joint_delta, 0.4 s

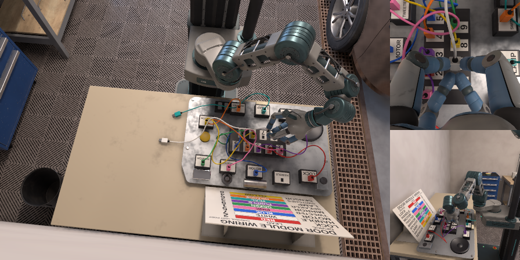R joints -30 -38 34 93 68 77 -131, 414 277 109, 1 -55 -83, -71 58 -39, 13, tips 0 -22 156, 23 0 156, 0 10 151, -10 0 151. Torso joints 593. Base. Camera 830 6 1074, -38 -3 -93, -11 99 1

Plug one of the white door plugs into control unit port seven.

R542451517532425485589487t500510495i481500490m500495497r505500497 B500500500
